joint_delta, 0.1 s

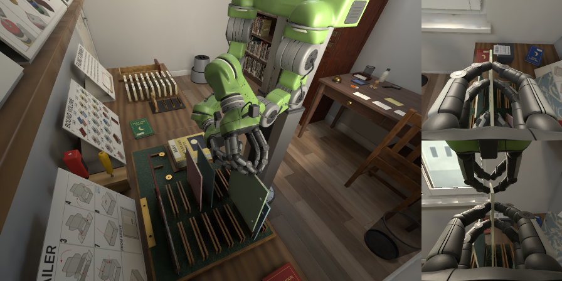R joints -46 8 51 43 91 -52 31, 423 411 290, 1 100 0, 100 -1 -1, 0, tips 19 -6 146, 18 10 146, -18 9 146, -18 -6 146. L joints 16 -16 85 69 73 141 -102, 424 487 342, 0 77 -64, 100 0 0, 0, tips 18 6 146, 18 -7 146, -18 -9 147, -18 8 147. Torso joints 725. Base. Camera 655 717 695, -33 -67 -66, -91 40 5

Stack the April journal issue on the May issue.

Rt500525485i500466478m500465477r500531480 L500500501500500500499500t500498499i500503499m500505498r500495498 B500500500
